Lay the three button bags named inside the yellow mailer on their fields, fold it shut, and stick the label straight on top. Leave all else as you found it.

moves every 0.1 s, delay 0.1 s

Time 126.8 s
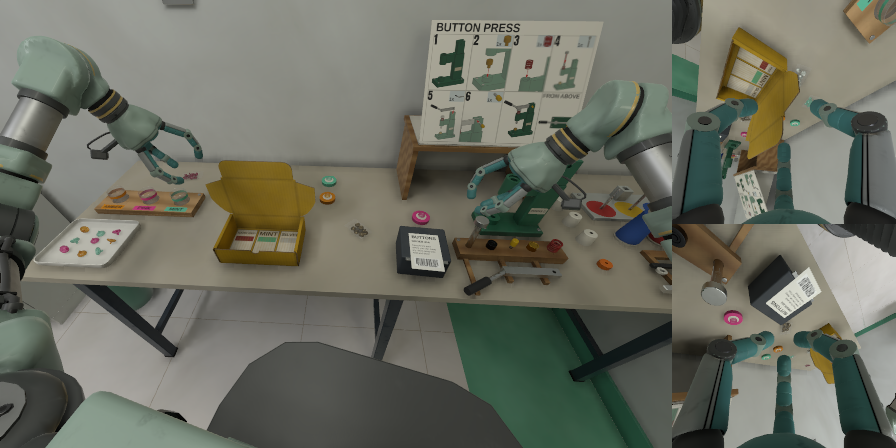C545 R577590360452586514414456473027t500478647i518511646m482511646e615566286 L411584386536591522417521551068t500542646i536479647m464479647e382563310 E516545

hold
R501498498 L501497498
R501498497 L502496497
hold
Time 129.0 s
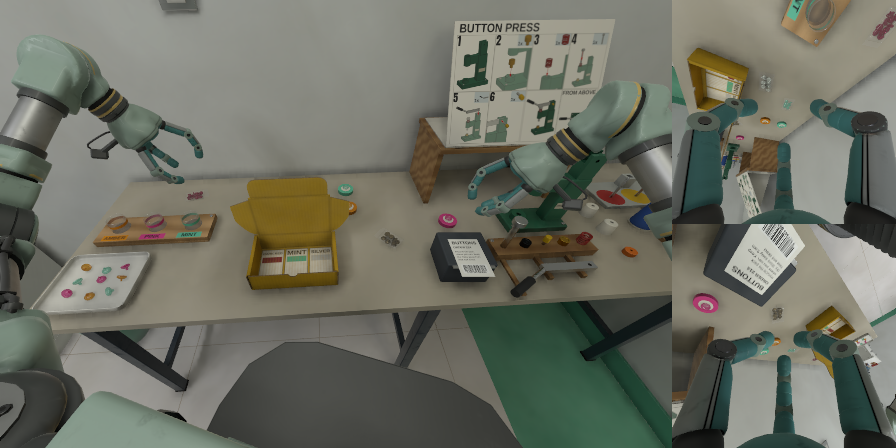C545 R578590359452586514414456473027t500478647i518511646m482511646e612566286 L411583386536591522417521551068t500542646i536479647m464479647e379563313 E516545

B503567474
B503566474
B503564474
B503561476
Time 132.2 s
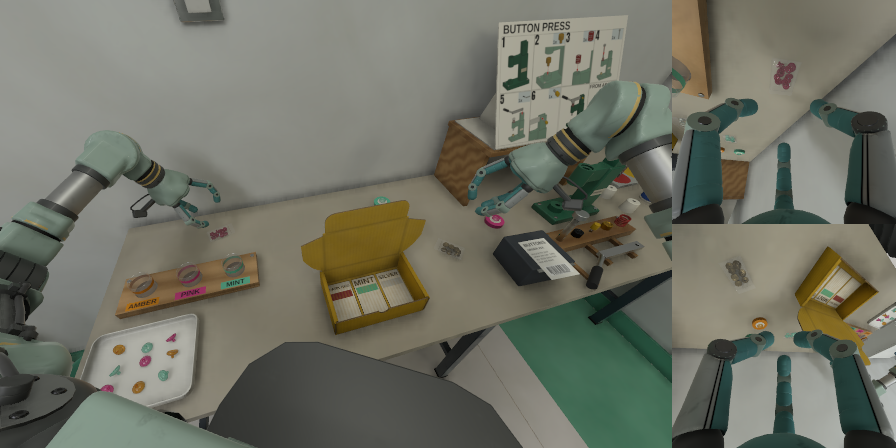C545 R578590359452586514414456473027t500478647i518511646m482511646e615566286 L411621387532590528409521535068t500542646i536479647m464479647e379580301 E516545

hold
hold
hold
R514494486501496498500 L504513502500504500500
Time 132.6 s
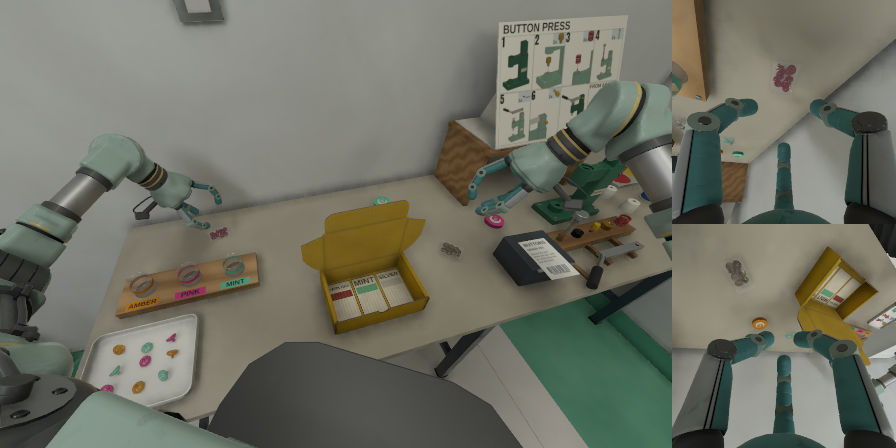C545 R578590359452586514414456473027t500478647i518511646m482511646e615566286 L411622387531591528408521534068t500542646i536479647m464479647e379580301 E516545

R527491473502492495500 L508529505500508500500
R540489461503489494500 L511542506500509500500
R544493455503489495500 L511543506500506500500
R546497452503490497500 L508537504e520524507
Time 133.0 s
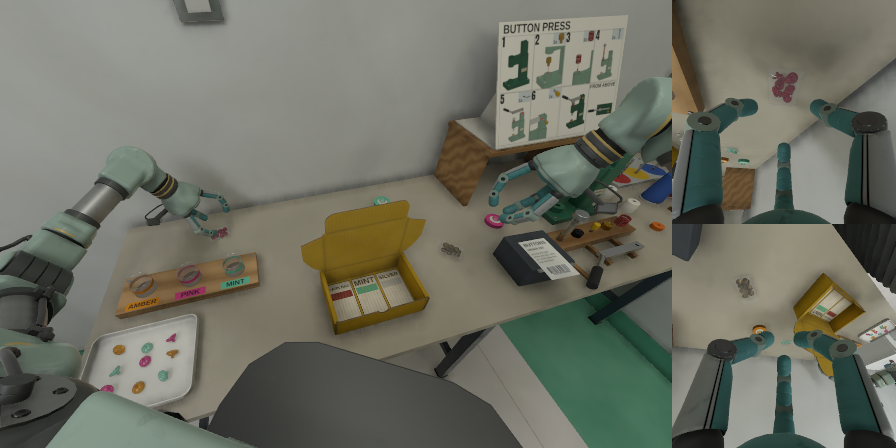C545 R590587348456589512415463462027t500478647i518511646m482511646e625563276 L414635389534591525412521542068t500542646i536479647m464479647e385587304 E516545

R545501451503492499500 L506527503501501500500t500496500i496502500m504502500
R544504451504493500500 L503515501t500488500i489506500m511506500
R543507450504494500500 L502507500
R541509449505495501500 Lt500498500i497503499m504502499
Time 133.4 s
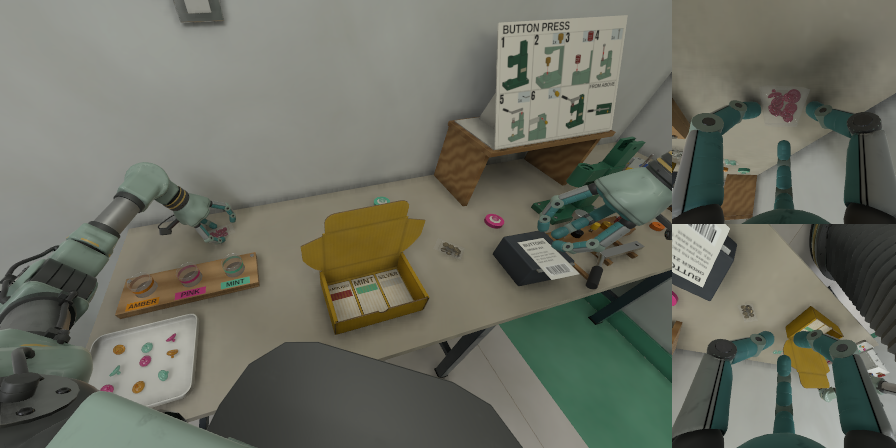C545 R606589331456589512419466453027t500478647i518511646m482511646e636563258 L415641391534590526412521543049t500532646i528482647m472484647e388591305 E516545

R540511449506496501500 Lt500496499i494505498m506504498
R538511448507497501500e517506438 Lt500493498i490508496m509505496
R536510447509497501500e514502435 Li491508497
R531507446512495501500e510497430 Lt500492498i491508497m507504498
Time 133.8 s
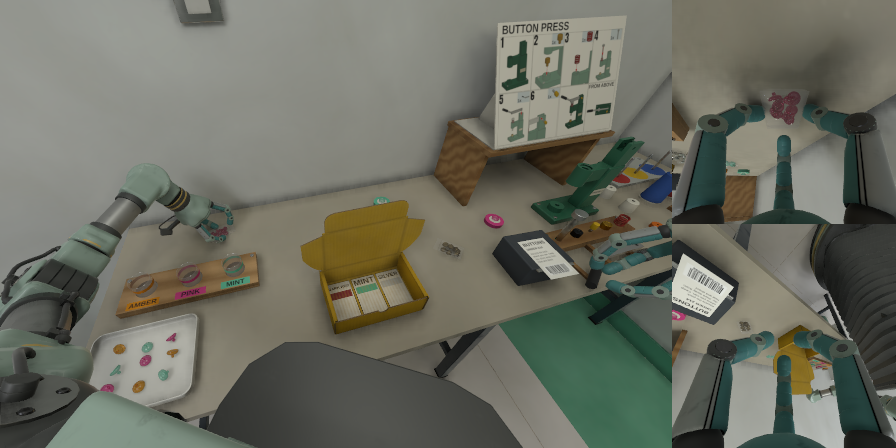C545 R618593315454587517421469447027t500478647i518511646m482511646e642565241 L415642391534591526412520543041t500531645i525483646m479488644e388591305 E516545

R525504448515493502500 L501503498t500492499
R512500458517491504500 Li493509498
R499497472518490507500 L501501498
R488495487518491509500 L502490497499500500500
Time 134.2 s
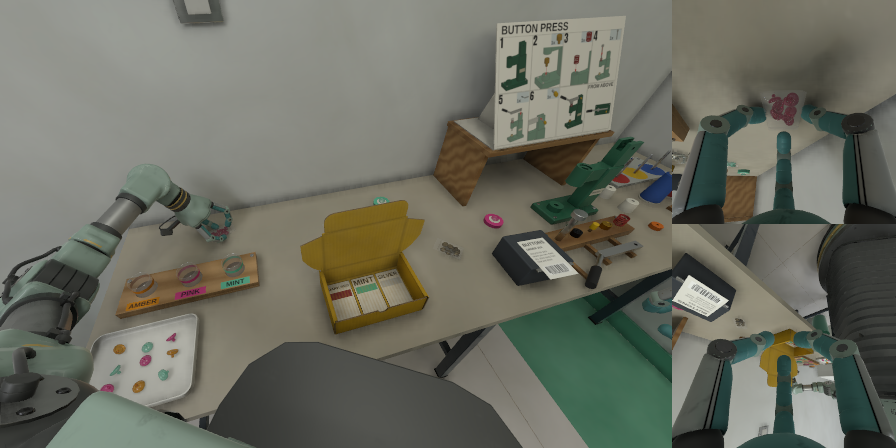C545 R625594297447580530429478433027t500478647i518511646m482511646e644559211 L415642391534591526412520543035t500529646i523483646m484490643e388592306 E516545

R483495497518493510500 L505478495499498501500i495510497
R481495504519496512500 L514464487499494503500
R482496508519499513500 L525460476499489505500t500495498i497509497m498499501
R484498513519503513500 L532463469499487507500i498508498m497498501
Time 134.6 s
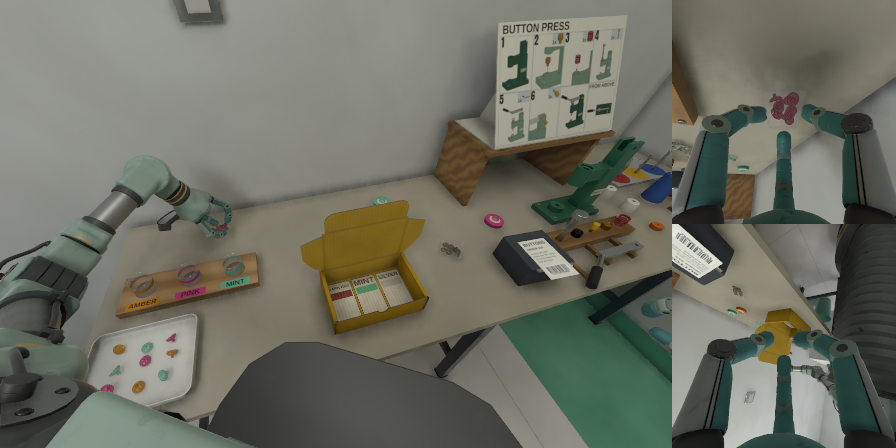C545 R619592298435563543436486424027t500478647i518511646m482511646e644553203 L420632387528592527409517537036t500530646i524484646m483490643e384587303 E516545

R487500518518507512500 L533468468499487507500t500496498i498507498m497498501
R490505522516511511500 L532472469499487507500t500493498i495508497m499500500
R493510524514514510500 L532474470498487506500i493508497m502501499
R495517524511518509500 L532475470498486506500t500491498i492509497m504502499
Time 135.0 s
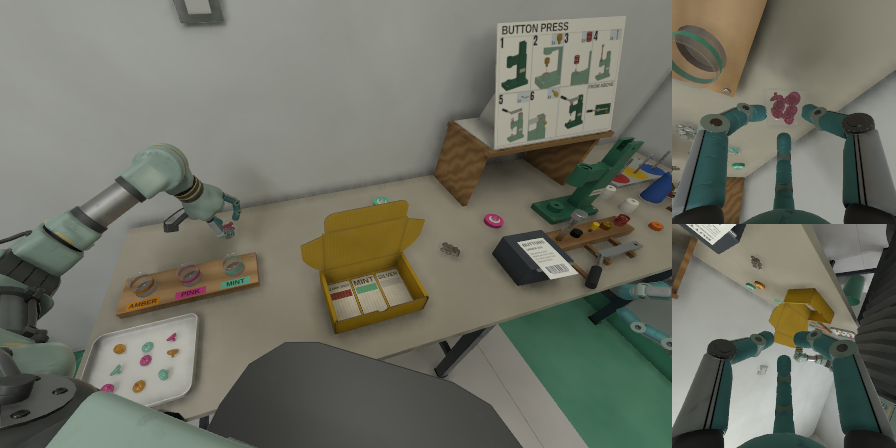C545 R615593305433545559431491428027t500478647i518511646m482511646e643552202 L430623377516594530403509524038t500530646i525485646m481489644e381582303 E516545

R494522524507520507500 L532475470498486506500
R489527522504522505500 L532476469499486507500m502501500
R482528521501523504500 L532476469499487507500
R474524520500523504500 L532476469499487507500t500494498i495508497m498499501
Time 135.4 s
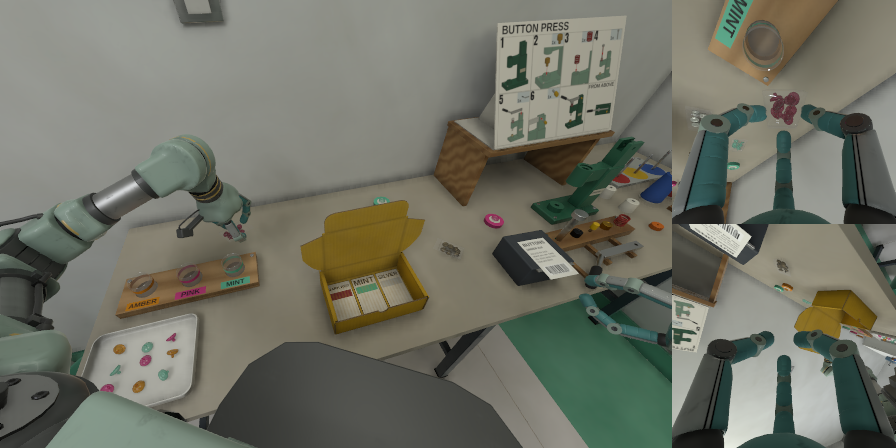C545 R612601315447534577416490446027t500478647i518511646m482511646e643555203 L441614366503595530400501507035t500529646i525484646m485491643e383577308 E516545

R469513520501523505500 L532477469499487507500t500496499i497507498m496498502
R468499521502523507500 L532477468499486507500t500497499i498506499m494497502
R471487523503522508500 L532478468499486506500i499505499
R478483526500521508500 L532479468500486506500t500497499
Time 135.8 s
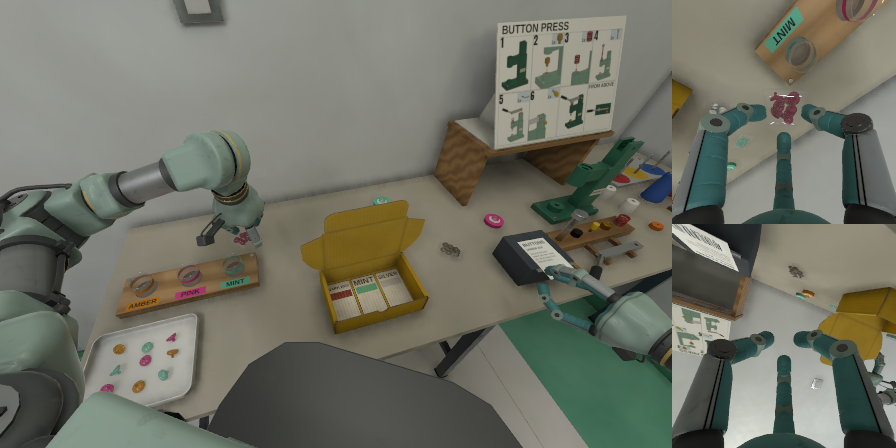C545 R601604324470529591405482475027t500478647i518511646m482511646e643565208 L454605353488595529401491489040t500530646i526484646m480488645e394564322 E516545

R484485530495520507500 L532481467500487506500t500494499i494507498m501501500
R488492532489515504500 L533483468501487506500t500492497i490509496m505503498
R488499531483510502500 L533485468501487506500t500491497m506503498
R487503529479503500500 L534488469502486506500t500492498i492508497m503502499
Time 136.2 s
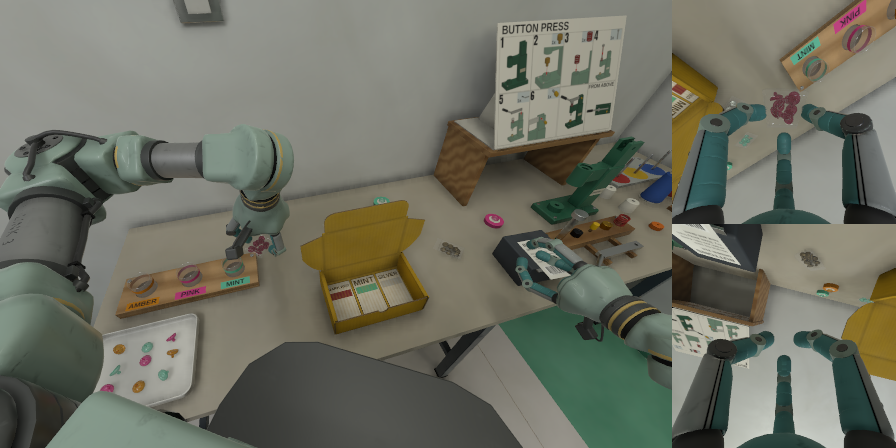C545 R596601336487538592403474497027t500478647i518511646m482511646e643570223 L466599342477593527405484473031t500526645i522488645m483490644e410547333 E516545

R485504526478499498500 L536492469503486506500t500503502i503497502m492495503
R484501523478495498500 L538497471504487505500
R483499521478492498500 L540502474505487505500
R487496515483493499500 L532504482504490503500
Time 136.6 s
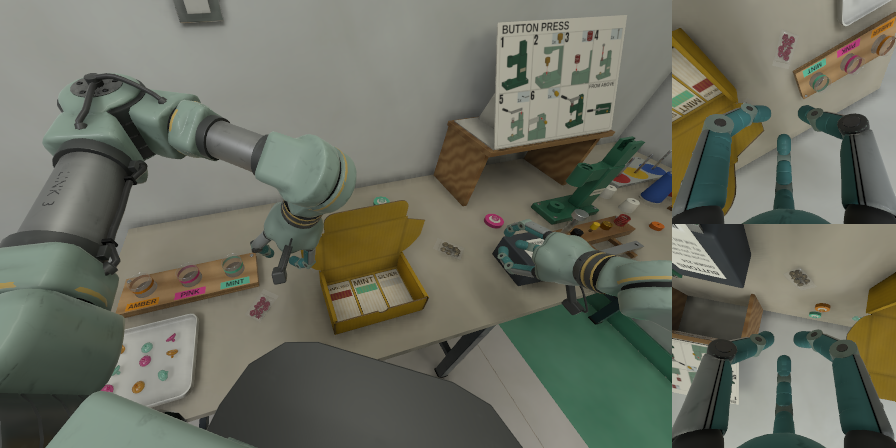C545 R591604344484561578403476499027t500478647i518511646m482511646e641566241 L479598332465590527412479457039t500528647i524486647m476486646e434533339 E516545

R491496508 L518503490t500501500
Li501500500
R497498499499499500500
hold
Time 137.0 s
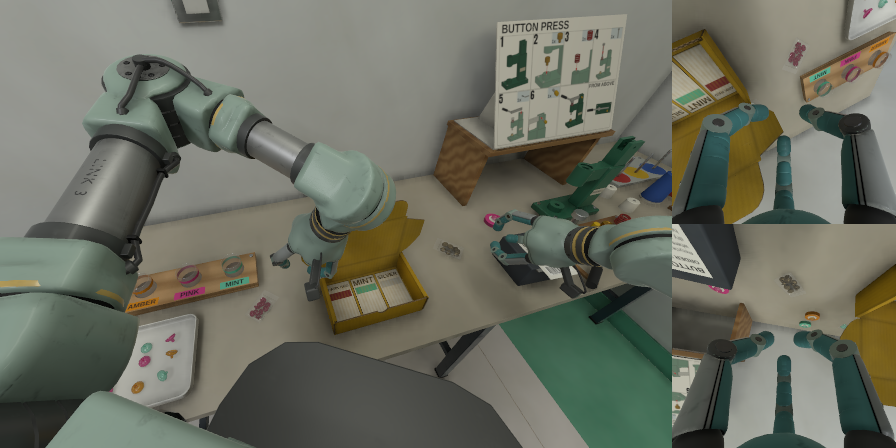C545 R589603346482568571403477497027t500478647i518511646m482511646e640563247 L484599329463589527415479452041t500529647i525486647m475486646e442531339 E516545

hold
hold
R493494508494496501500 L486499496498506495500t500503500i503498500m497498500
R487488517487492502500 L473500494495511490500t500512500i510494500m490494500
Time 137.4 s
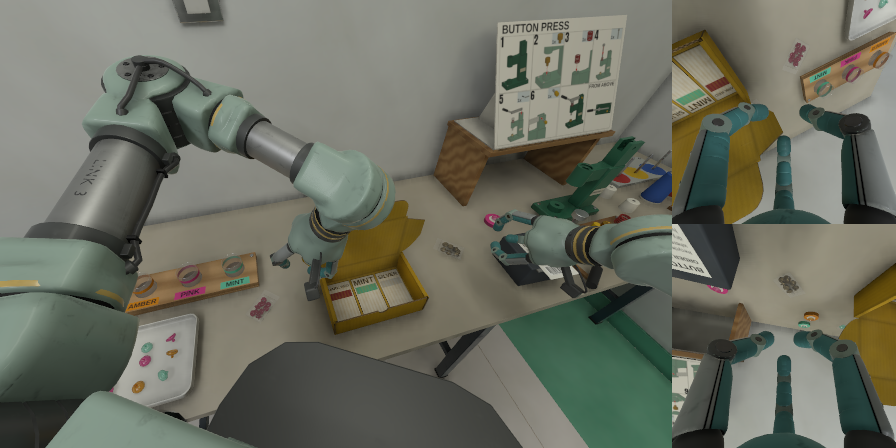C545 R589603347480569570403476496027t500478647i518511646m482511646e639563248 L483599329464589527414479454043t500530647i526485647m475485646e440532339 E516545

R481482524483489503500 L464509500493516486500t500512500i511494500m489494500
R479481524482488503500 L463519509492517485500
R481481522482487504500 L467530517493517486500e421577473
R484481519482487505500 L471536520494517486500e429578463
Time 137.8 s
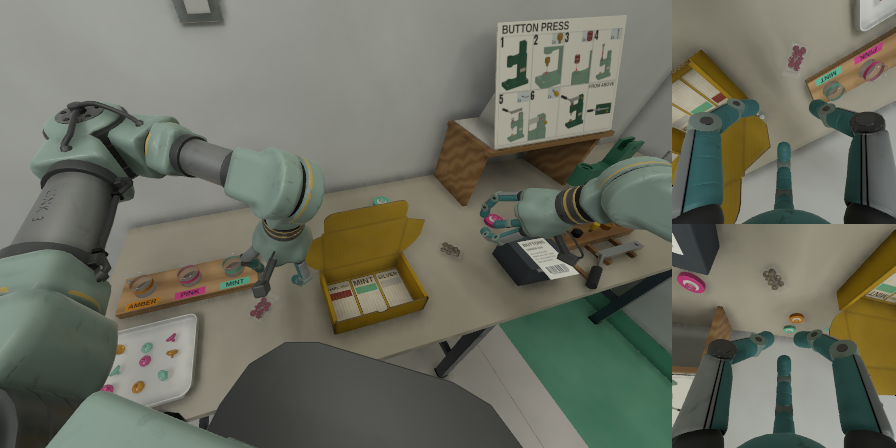C545 R583598355469581549405471488027t500478647i518511646m482511646e634555264 L472605331487596523404493474067t500541647i536480647m464479647e412551334 E516545

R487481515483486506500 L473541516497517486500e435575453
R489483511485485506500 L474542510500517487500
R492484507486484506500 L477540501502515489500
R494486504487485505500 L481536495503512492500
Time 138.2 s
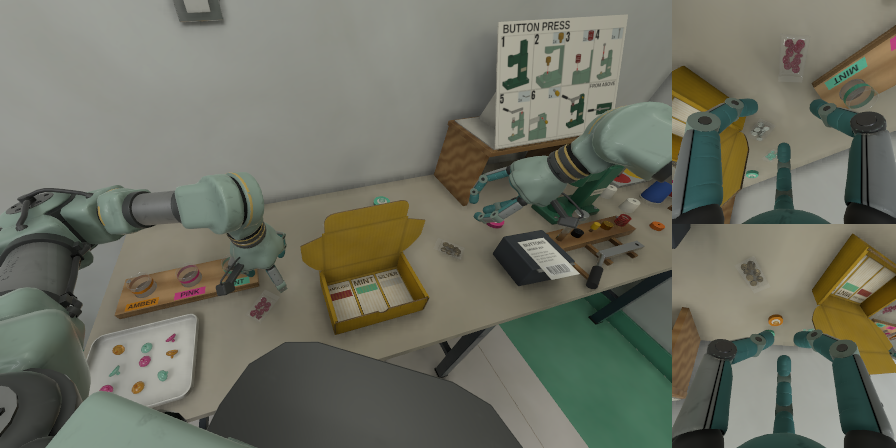C545 R578592359456586525411461478027t500478647i518511646m482511646e625550277 L463620335507598521401508494067t500542647i536479647m464479647e390573316 E516545

R496491501491489503500 L488524494503507495500
hold
L500501498501501499500
hold
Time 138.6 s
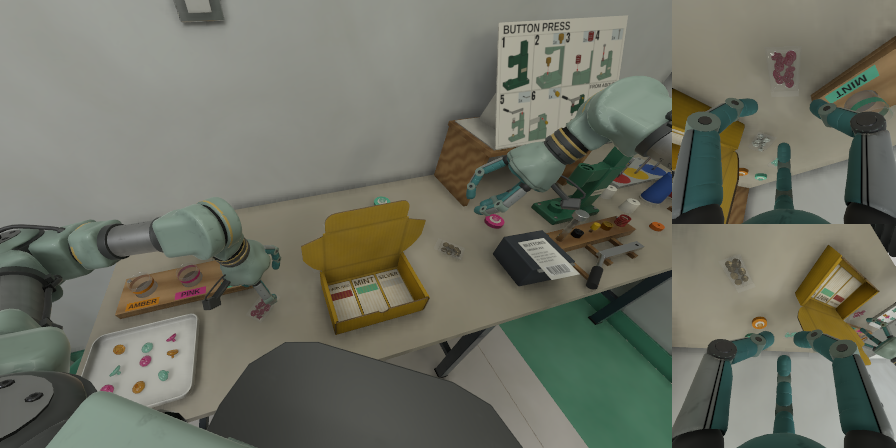C545 R577590360452587514414457472027t500478647i518511646m482511646e621548283 L460627334513597523401513500068t500542647i537479647m464479647e384577308 E516545

L501499498
hold
hold
L500500499
R499498499 L500500499
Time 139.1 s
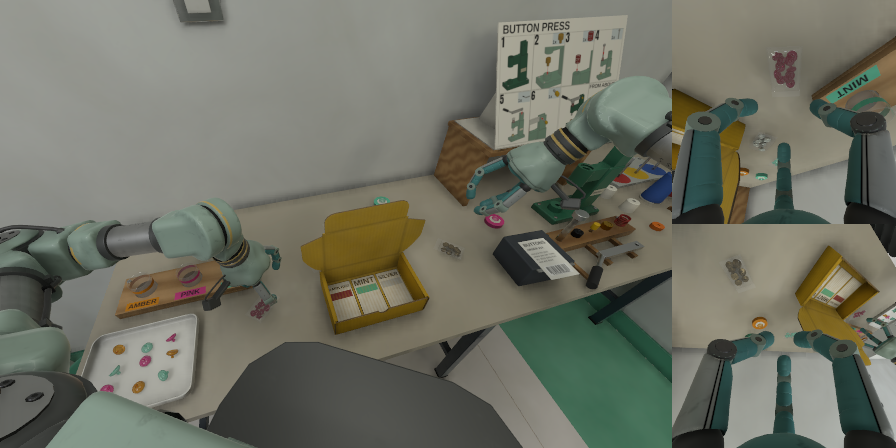C545 R577590360452587514414457473027t500478647i518511646m482511646e620548283 L460627334513597523401513501068t500542647i537479647m464479647e384577308 E516545

L500500499
hold
hold
L496511496
R500499498 L493523493
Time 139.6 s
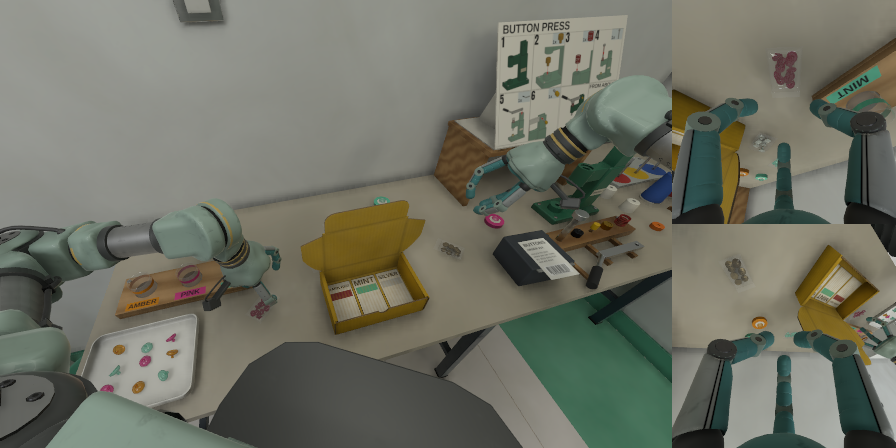C545 R577590360452587514414457473027t500478647i518511646m482511646e620548283 L460627334513597523401513500068t500542647i537479647m464479647e384578308 E516545

L491533491
L493534492
L496530495
L499522498t500496500i496502500m504502500
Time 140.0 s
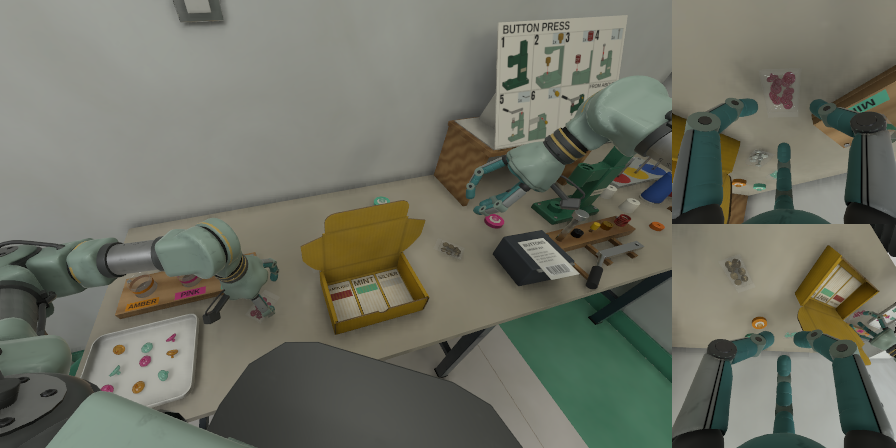C545 R577590360452587514414457473027t500478647i518511646m482511646e620548283 L458637332513597523401513500068t500542647i537479647m464479647e382582303 E516545

L500513499t500488500i489506500m510506500
L500508499t500488500m510506500
L501508499t500497499i497503499m503502499
L502505499t500495499i494505498m507504498
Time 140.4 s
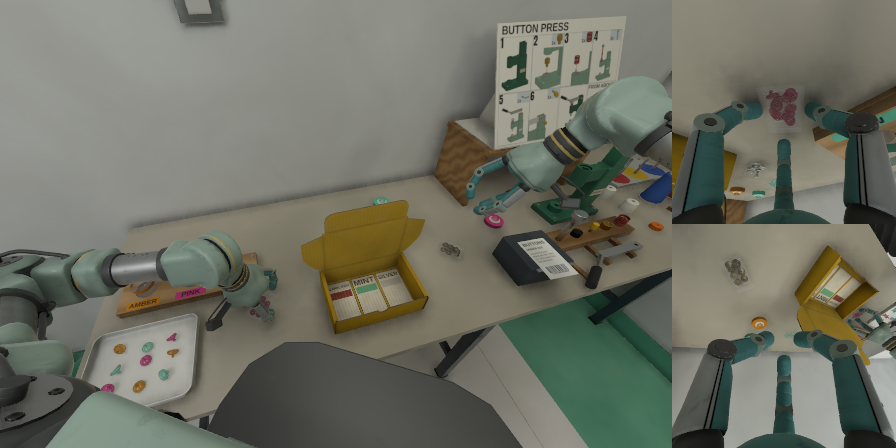C545 R577590360452586514414457473027t500478647i518511646m482511646e620548284 L457642332512597523401512501050t500533646i528482646m471484647e381584303 E516545

L503494500499499499500t500492498i491508497m510506497
L504482500498498500500m510505497
L510478502497494502500t500491498i491507498m507504498
L515480502495491505500t500491498i492508497
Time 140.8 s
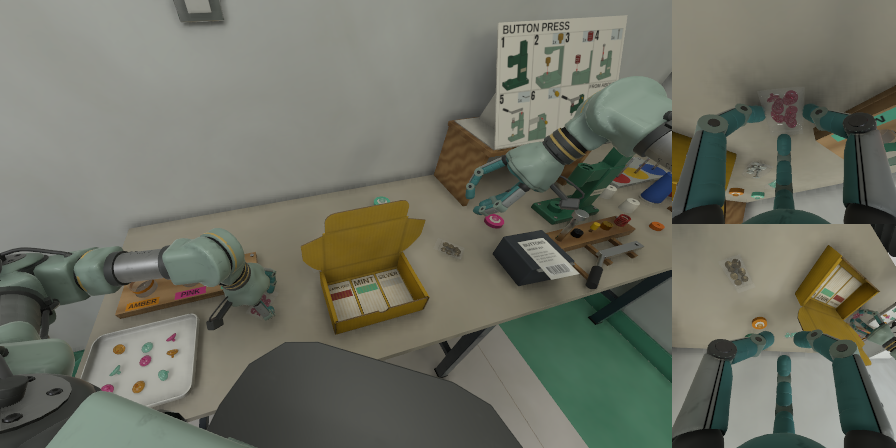C545 R577590360452587514414457473027t500478647i518511646m482511646e620548283 L458640332511597522401512499040t500531646i525483645m480489644e383583303 E516545

L521487499494488508500t500491498i492509497
L523489495495486509500m503502499
L525488487497486510500
L526485480500486510500
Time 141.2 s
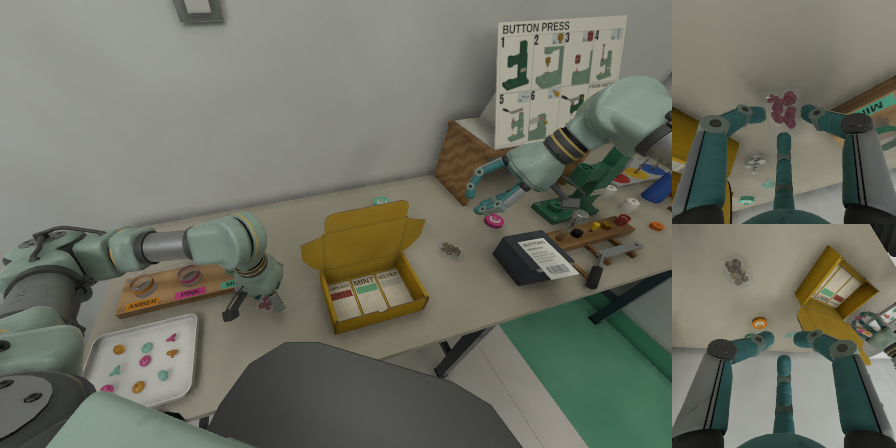C545 R577590360452587514414457473027t500478647i518511646m482511646e620548283 L464635332501599516401503485037t500529646i524483645m482490644e393583315 E516545

L529481478502486510500
L531478479504486510500
L535477485505486510500e573462540
L538478490506486510500e577459533
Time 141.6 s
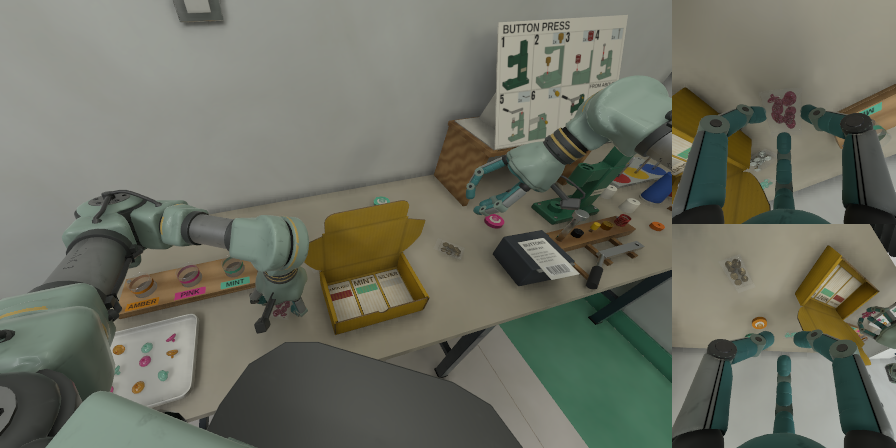C545 R577590360452587514414457473027t500478647i518511646m482511646e620548283 L473629325486598516405492469037t500529646i524483645m482490644e413574331 E516545

L543481497507486510500e579460525
L545483503508486509500e578464515
L547487509508487509500t500494498i494508497m503500499e573472507
L548490514507488509500
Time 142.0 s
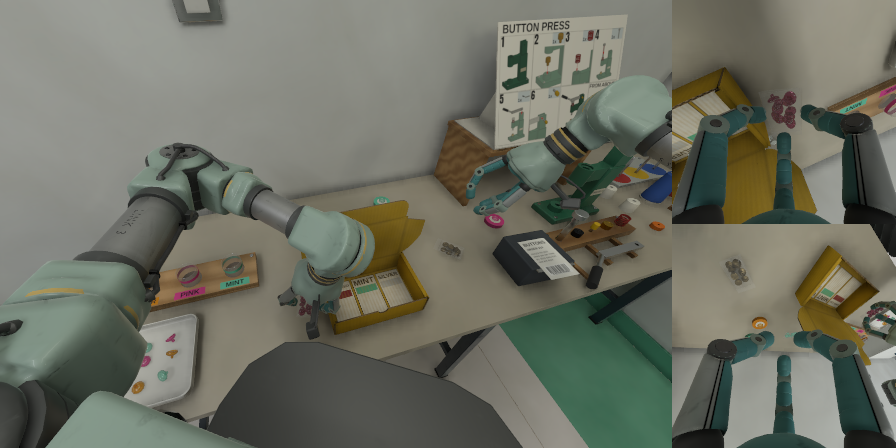C545 R577590360452587514414457473027t500478647i518511646m482511646e620548282 L487622323471593521414484452037t500529646i524483645m482490644e442559341 E516545

L547494518507488509500
L545498520507489508500
L538505519507490507500t500493498i493509497m503502499
L528510516506493505500e536509491
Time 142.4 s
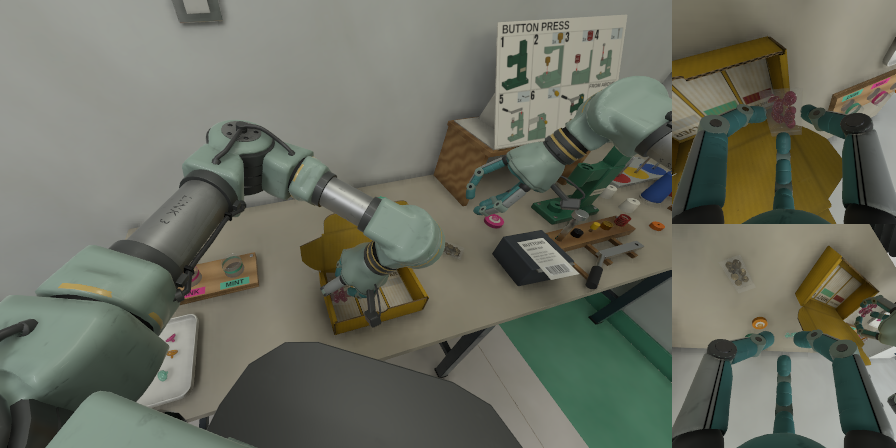C545 R577590359452586514414457473027t500478647i518511646m482511646e620548282 L506620331455586524426479436037t500529646i524483645m482489644e471551339 E516545

L516509510504496503500e521511494
Le506511498
L500500501i493507498m501501499
Lt500494498i494507498
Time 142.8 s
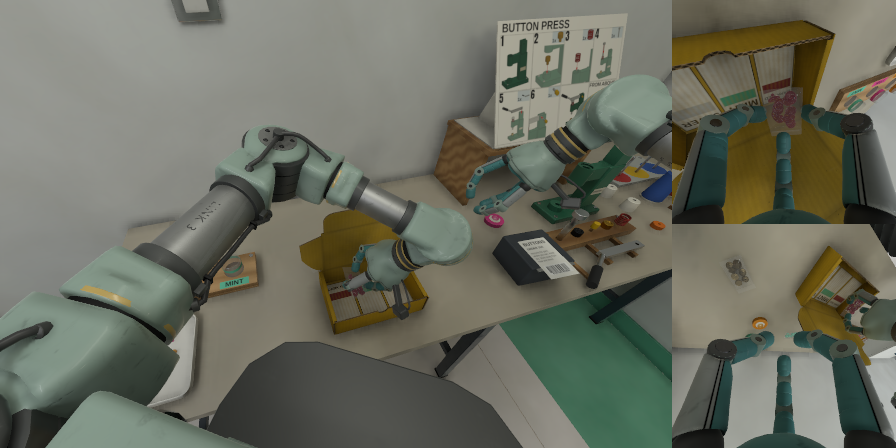C545 R576590359452586514414457473027t500478647i518511646m482511646e620547282 L512623334450583525430479432036t500529646i524484646m483489644e476553337 E516545

Lm500501500
Li495507498
Lt500495499m500499500
Li495506498m499500500
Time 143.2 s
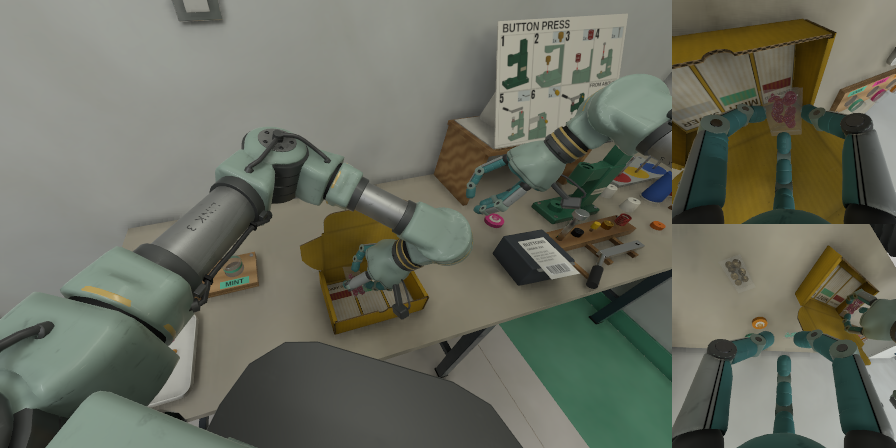C545 R576589360452586514414457473027t500478647i518511646m482511646e620548282 L512623334451583525430479432037t500529646i524484646m482490644e476553337 E516545

L498498500m499499500
Lt500496498i496506498m498499500
Lm498499501
L499499499
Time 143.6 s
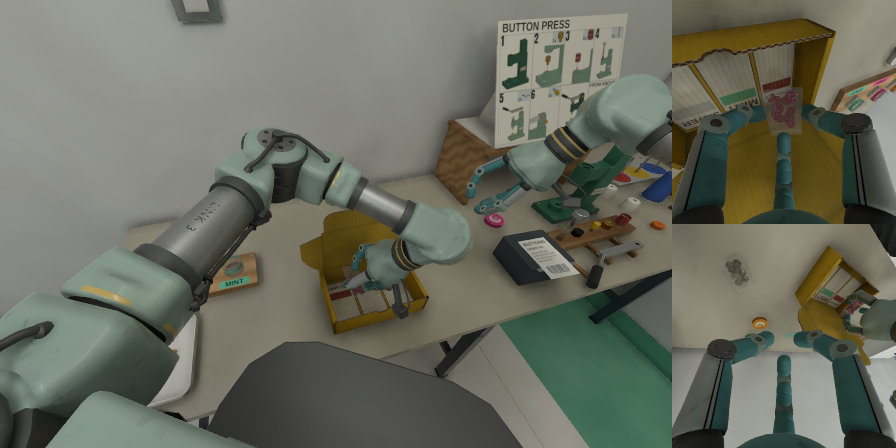C545 R577589359452586514414457473027t500478647i518511646m482511646e620548282 L512623335451583525430479432038t500530646i524483646m481489644e476553337 E516545

Lt500493498i493508497m503502499
Lt500492498i492508497m504503498
L497506500t500490498i491509497m505503498
L493519501
